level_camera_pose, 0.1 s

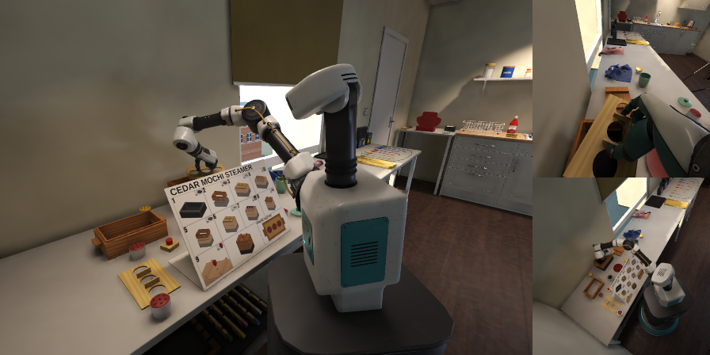R -274 341 1075, -22 87 45, 89 -1 45, 38, tips 15 10 125, 15 79 125, 6 45 63, -10 43 56, -22 42 51. Base. Camera 1399, 0 34 94, 100 -1 0
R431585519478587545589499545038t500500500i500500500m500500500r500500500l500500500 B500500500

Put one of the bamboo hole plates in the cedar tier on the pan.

R431585519478587545589500545023t501513499i501487499 B496493511
